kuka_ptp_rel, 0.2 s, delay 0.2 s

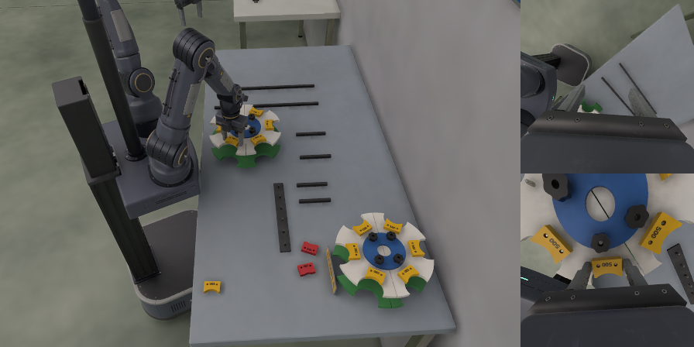R joints -39 30 -17 127 -19 34 4, 325 -90 956, 0 0 -100, 59 -80 0, 61. L joints 20 0 8 86 -20 90 -80, 365 387 1222, 0 0 -100, 92 39 0, 81. Torso joints 576. Base. Camera -80 -1185 2036, 29 61 -74, 90 -44 -1

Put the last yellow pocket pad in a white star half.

R: PTP_REL {A1 0.96, A2 -5.35, A3 -2.33, A4 0.27, A5 -0.07, A6 4.14, A7 0.99}
R: GRIP(64.8)
